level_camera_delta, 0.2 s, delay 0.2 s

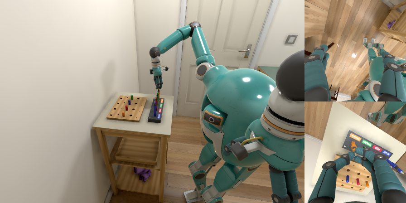R 36 527 980, 9 99 -6, 35 -9 -93, 0, tips 0 -10 145, 12 8 147, -12 4 146. L 203 322 187, 0 100 0, -26 0 97, 126, tips 0 75 145, 12 -74 147, -12 -74 147. Base. Camera 1525, 0 55 83, 100 1 0

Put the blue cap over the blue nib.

R491485499500500500537t500482500i500518500m500522501 L500500500 B500500500
